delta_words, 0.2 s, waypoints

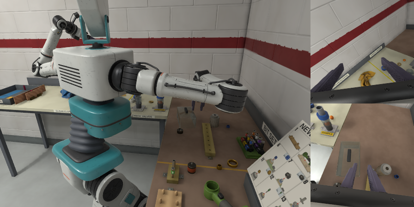R 230 441 991, 7 83 55, 99 0 -12, 35. L -406 97 1344, 47 45 76, 75 25 -61, 128. Base. Camera 564, -1 38 92, 100 2 0

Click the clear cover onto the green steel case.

R left 30 away 36 ccw 5 L right 0 B500500500
